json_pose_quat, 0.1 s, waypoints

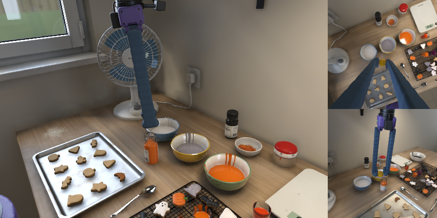R 359 -407 156, 6 -7 -100, -96 -29 -4, 37. Camera -263 -571 476, 89 17 -43, 16 -99 -5
{"arm": {"position": [0.359, -0.407, 0.156], "rotation": [0.010, 0.801, -0.598, 0.043], "gripper": 0.037}}

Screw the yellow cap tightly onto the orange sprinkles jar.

{"arm": {"position": [0.326, -0.377, 0.143], "rotation": [0.001, 0.802, -0.598, -0.001], "gripper": 0.028}}
